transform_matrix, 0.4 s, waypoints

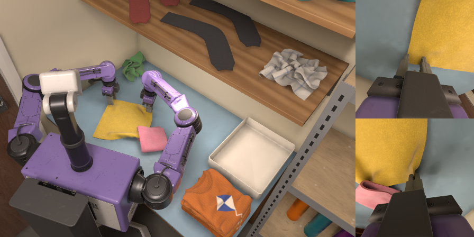R 590 -10 47, -1 9 -100, 100 7 0, 4. L 607 206 20, 0 0 -100, -100 -9 0, 32. Base. Camera -357 -411 1189, 63 16 -76, 30 -95 4
right matrix: -0.071 0.997 -0.007 0.590 0.993 0.071 0.090 -0.010 0.090 -0.001 -0.996 0.047; gripper: 0.004
left matrix: 0.092 -0.996 -0.002 0.607 -0.996 -0.092 0.004 0.206 -0.004 0.001 -1.000 0.020; gripper: 0.032
base: 0.000 0.000 0.000

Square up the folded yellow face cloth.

right gripper: 0.000
left matrix: 0.093 -0.996 -0.002 0.607 -0.996 -0.093 0.004 0.206 -0.004 0.001 -1.000 0.014
